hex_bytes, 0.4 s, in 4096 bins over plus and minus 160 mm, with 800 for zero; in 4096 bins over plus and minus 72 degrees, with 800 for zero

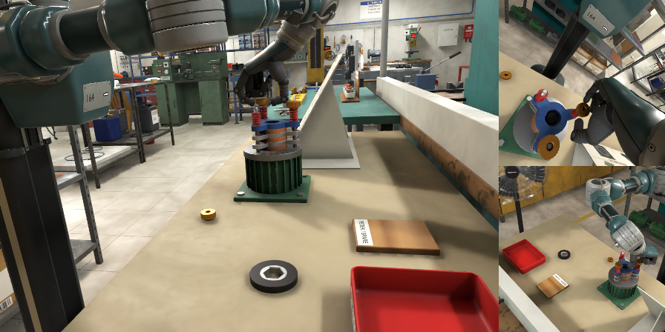R 23 96 762, -2 100 1, -95 -2 31, 21, tips 17 22 107, 17 72 107, 6 44 74, -10 41 66, -22 39 59. Base. Camera 264, -2 28 96, 100 7 0

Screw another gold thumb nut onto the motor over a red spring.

8188107ED80C7FB2E0DB480B8437F480E7CA804800800800800800800800800800800800800
